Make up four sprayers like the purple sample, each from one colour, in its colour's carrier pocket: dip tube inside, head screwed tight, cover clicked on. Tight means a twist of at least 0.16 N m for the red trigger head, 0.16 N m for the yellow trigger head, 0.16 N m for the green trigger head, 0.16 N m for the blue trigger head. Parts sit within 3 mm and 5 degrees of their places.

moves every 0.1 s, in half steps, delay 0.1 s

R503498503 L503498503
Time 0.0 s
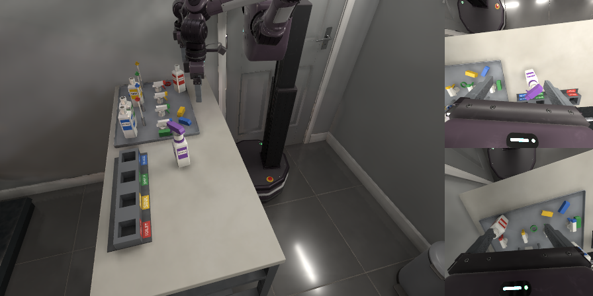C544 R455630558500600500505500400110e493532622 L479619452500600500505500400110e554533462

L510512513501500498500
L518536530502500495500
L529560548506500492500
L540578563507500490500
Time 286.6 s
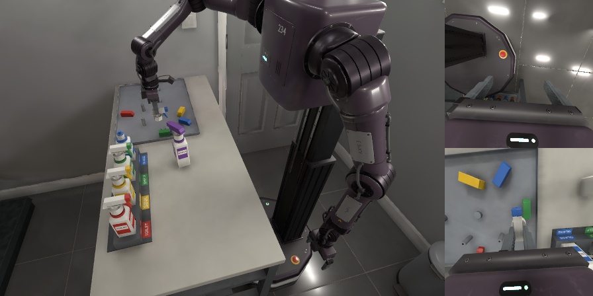C544 R425660482499600500525500403016e477553520 L601766361501600500527500404110e596622351

R470404426500498498500
R467412422e467462436
R466422418
R464436415
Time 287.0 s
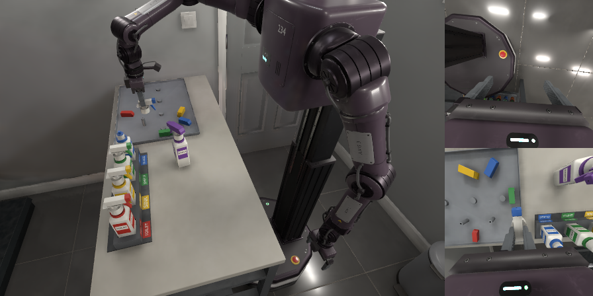C544 R416637464500600500526500403016e469543507 L601766361501600501527500404110e596622351

R463456413500498500500e473470409
R461476409e475478395
R461492409
R466510418
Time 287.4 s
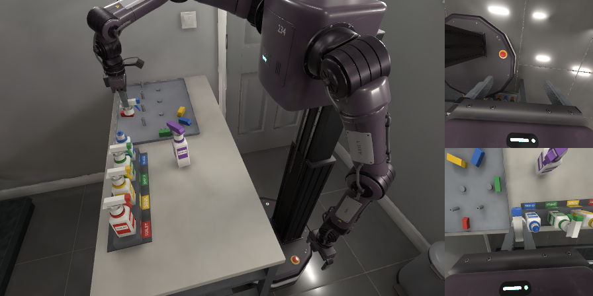C544 R408629447500600500526500404016e464539491 L601766361501600501527500404110e596622351

R473524433
R484534464
R496536490
R500522502
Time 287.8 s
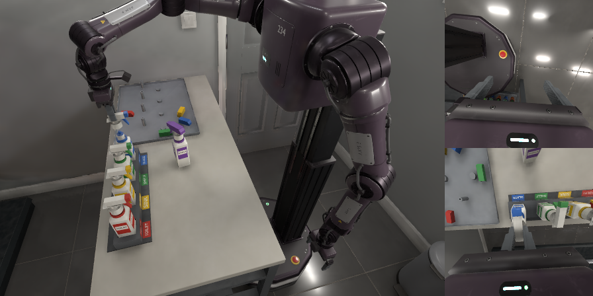C544 R401635432500600500527500404016e462546472 L601766361501600501527500404110e596622351

hold
hold
R504498501
hold
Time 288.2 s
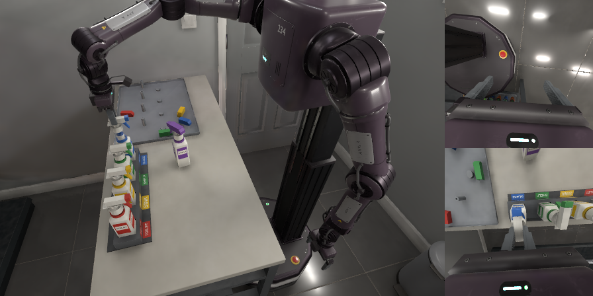C544 R401637432500600500527500404016e461547471 L601766361501600501527500404110e596622351

hold
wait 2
R503498504
R503498506
hold
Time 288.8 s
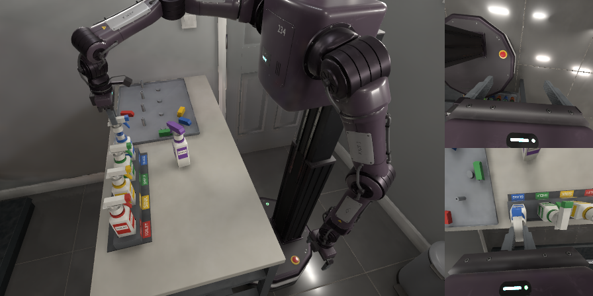C544 R401637432500600500527500404016e461547472 L601766361501600501527500404110e596622351

hold
hold
R502506502
R502512502500500502500
R502516502
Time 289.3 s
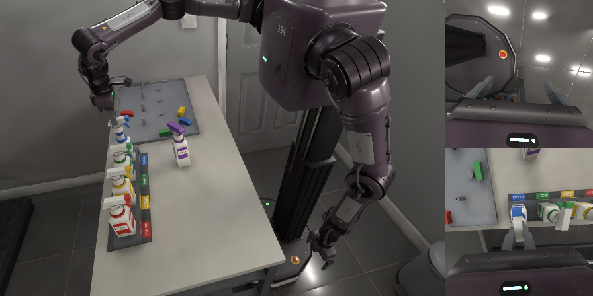C544 R401639433499600500527500404016e461547472 L601766361501600501527500404110e596622351

R502516502
R504516501
R502516502
R502512502
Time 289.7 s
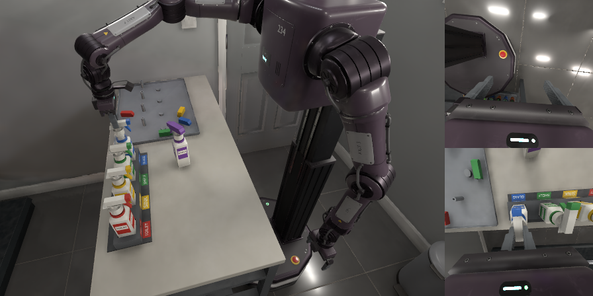C544 R401642433499600500527500404016e461549472 L601766361501600501527500404110e596622351

R502510502
R502506502
R504504501
hold
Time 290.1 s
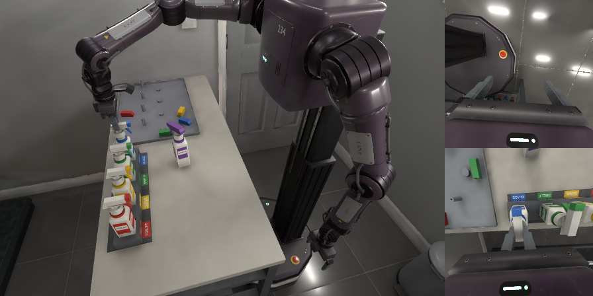C544 R401644433500600500526500404016e461551471 L601766361501600501527500404110e596622351

hold
hold
R502502502500516500500
R502502502500534500500
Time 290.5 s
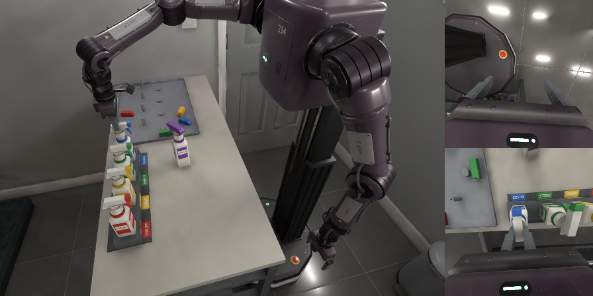C544 R401644433499600500525500403016e461551471 L601766361501600501527500404110e596622351

R502502502500548500500
R502502502498558500500
R502502502498562500500e498506500
R502502502500560500536
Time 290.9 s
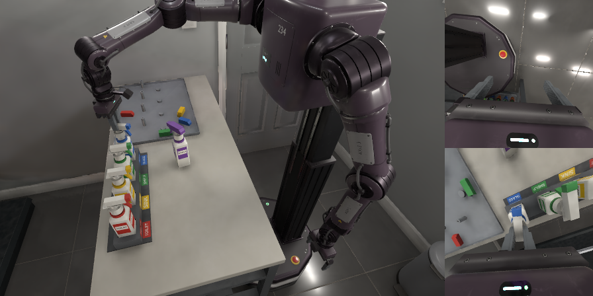C544 R401644433500600500486500401016e461553471 L601766361501600501527500404110e596622351

R502502502500546500500
R502502502498530500500
R502502502498516502500
hold
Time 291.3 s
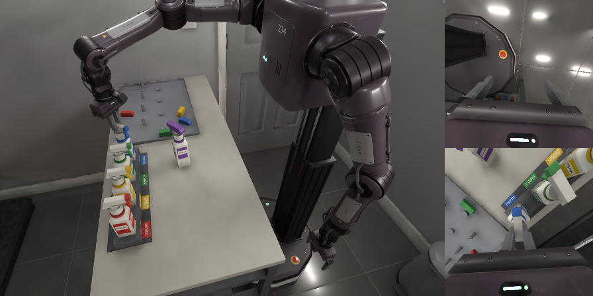C544 R401644433500600500458500409016e461554471 L601766361501600501527500404110e595622351

hold
R502502500500500500500
hold
hold
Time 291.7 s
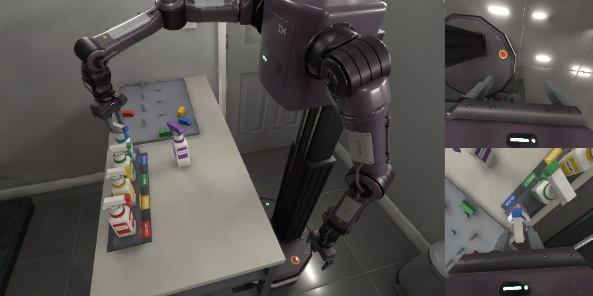C544 R401645433500600500457500410051e461555471 L601766361501600501527500404110e595622351

hold
hold
hold
R502482502500476500500
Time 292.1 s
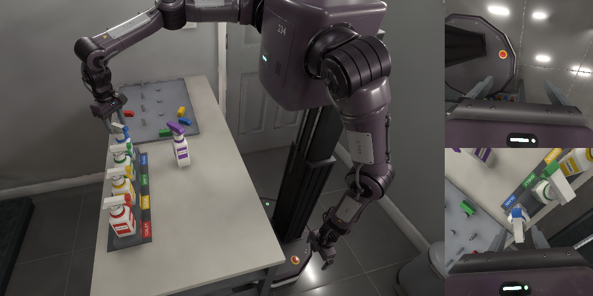C544 R401645433500600500457500410052e461554472 L601766361501600501527500404110e595622351

R502468502500450500500
R503466504500422500500
R504474501500400500500
R502484502500390500500
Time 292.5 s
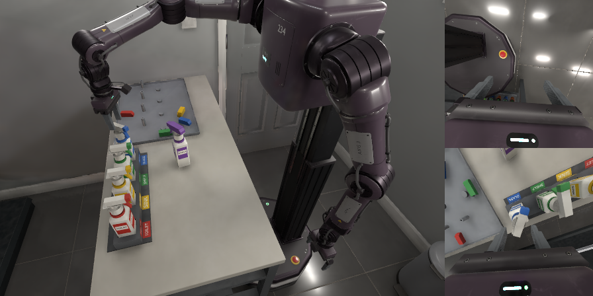C544 R401639433499600500502500400052e461550473 L601766361501600501527500404110e595622351

R502494502502388500500e503474491
R502498502500388502500
R504498501500390500500
R504498501502390500500e501498492
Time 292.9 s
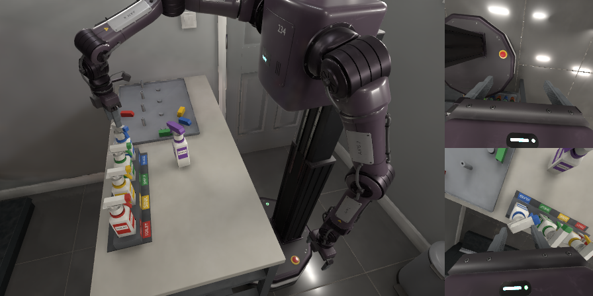C544 R401638433499600500583500445052e462543472 L601766361501600501527500404110e595622351

R502498502502388500500e499508496
R502500502500388500500e499508496
R502500502500388500500e500504498
R502498502500388500500
